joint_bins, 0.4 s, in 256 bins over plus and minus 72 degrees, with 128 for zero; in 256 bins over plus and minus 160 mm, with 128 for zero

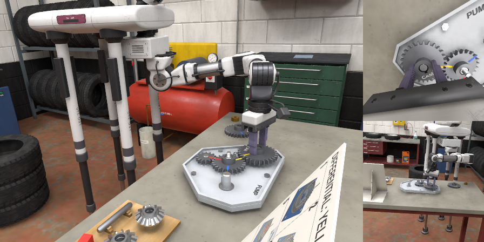R joints -9 100 87 90 81 93 126, 683 -330 61, 1 0 -100, -47 -89 0, 40. Torso joints 568. Base. Camera 724 -1100 429, -32 88 -34, 94 33 -4

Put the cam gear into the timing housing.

128 127 129 128 129 127 128 2 128 128 128 128
